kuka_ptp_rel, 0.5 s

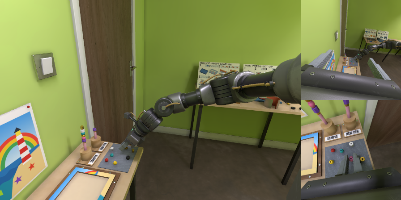R joints 61 46 -87 78 -27 -12 -100, 665 -311 44, 56 30 -77, 48 -88 0, 14. L joints 63 45 -23 123 -64 1 -89, 536 147 503, 45 -86 -24, -89 -44 -9, 110. Torso joints 789. Camera 180 79 524, 59 -71 -37, -76 -65 2

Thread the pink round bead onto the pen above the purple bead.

R: PTP_REL {A1 10.71, A2 -5.55, A3 2.40, A4 -6.73, A5 -11.93, A6 3.06, A7 3.55}
R: GRIP(0.5)
L: PTP_REL {A1 0.05, A2 -0.03, A3 -0.02, A4 0.05, A5 -0.03, A6 -0.05, A7 0.07}
